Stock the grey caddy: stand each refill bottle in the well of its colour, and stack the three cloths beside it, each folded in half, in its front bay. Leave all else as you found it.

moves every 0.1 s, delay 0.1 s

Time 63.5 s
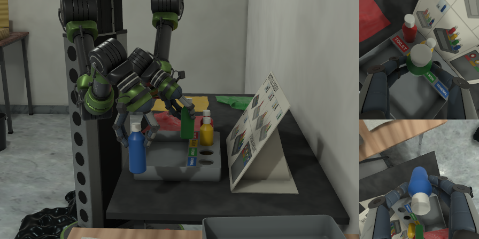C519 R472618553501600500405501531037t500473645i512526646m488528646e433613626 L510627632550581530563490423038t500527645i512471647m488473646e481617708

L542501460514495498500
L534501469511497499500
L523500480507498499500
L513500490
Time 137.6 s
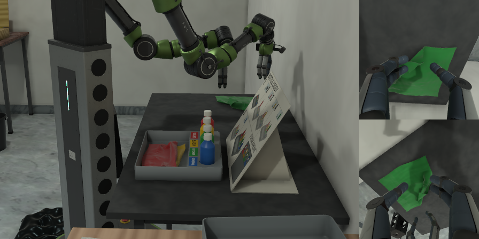C519 R597628778499600499461499408044t500469645i512530647m488530647e523599716 L552641798500600500507500600044t500531646i512470647m488470647e465594774

R504537552501472499500
R503530543501477499500
R502522533501482499500
R500512519
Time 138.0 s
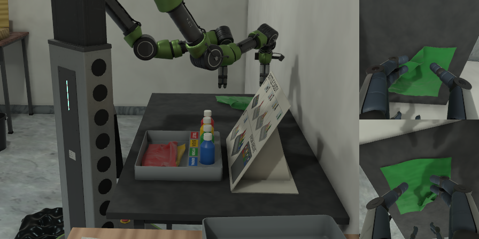C519 R599639794500600499489499401044t500469645i512530647m488530647e529593724 L552641798500600500507500600044t500531646i512470647m488470647e465594774

R499505509501495500500
hold
hold
hold
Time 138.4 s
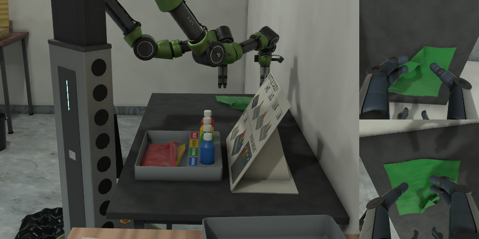C519 R599641796500600500493500400044t500469645i512530647m488530647e530591725 L552641798500600500507500600044t500531646i512470647m488470647e465594774

R497502507502500500500 L501501497498503498500
R494506516505499499500 L503504494496507495500
R488512530509499499500 L507508488493513491500
R484517541512499499500 L510512485490517487500
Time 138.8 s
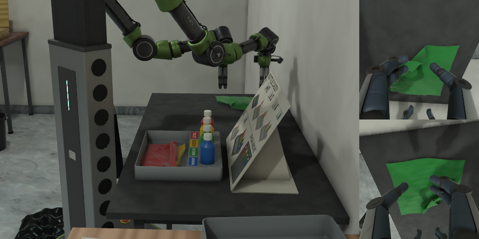C519 R597643802500600506494506400044t500469645i512530647m488530647e529591726 L554642796506600494516505599044t500531646i512470647m488470647e463596774

R482522547513499499500 L513515481487521485500
R483525547513499499500 L515517479485522484500
R486528537511500499500 L516520479484522486500
R490529525508500500500 L515523480484520487500
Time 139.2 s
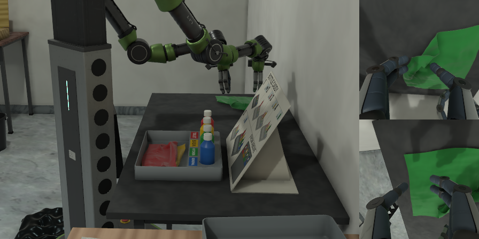C519 R593651816501598518495518402044t500469645i512530647m488530647e528589730 L558648789517596477538515591044t500531646i512470647m488470647e457599776

R494528513 L512526484487515491500
R497524506503500499500 L507527490491510494500
R497516502 L503525494
R498507500 L501522497498502498500
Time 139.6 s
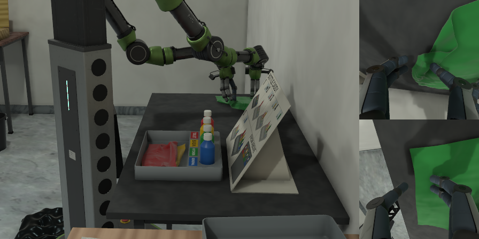C519 R592660820501597522495522403044t500469645i512530647m488530647e529588732 L562657785519591463552522582044t500531646i512470647m488470647e456600777

L500514499
R499501499500500500500
hold
hold
